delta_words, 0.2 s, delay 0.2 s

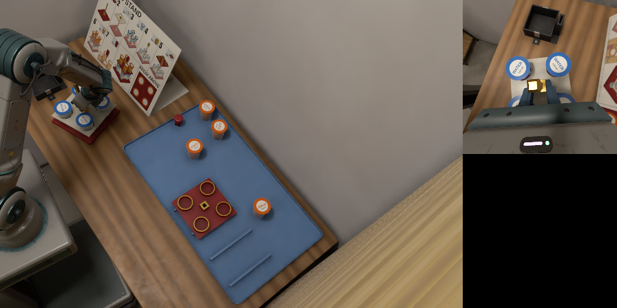R -368 1230 819, -44 87 25, 49 0 87, 23. Base. Camera 1330, 10 88 46, 99 -12 0

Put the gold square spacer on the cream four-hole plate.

R up 1 open 19 B500500500
